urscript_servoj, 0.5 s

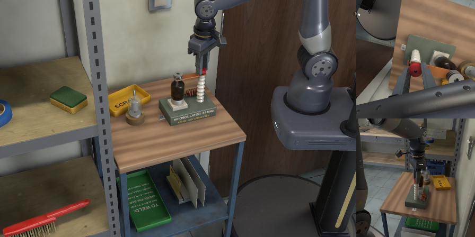R joints 0 19 97 0 65 -143, 439 4 169, 0 0 -100, 59 80 0, 25. Torso joints 514. Base. Camera 536 1279 954, -1 -79 -62, -100 0 2
servoj([-0.0079, 0.3261, 1.6891, 0.0025, 1.1279, -2.4986])
rq_move(197)
set_torso([0.514])
set_base([0.000, 0.000, 0.0000])

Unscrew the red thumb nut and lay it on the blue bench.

servoj([-0.0029, 0.3219, 1.6848, 0.0101, 1.1359, -2.9065])
rq_move(255)
set_base([0.000, 0.000, 0.0001])
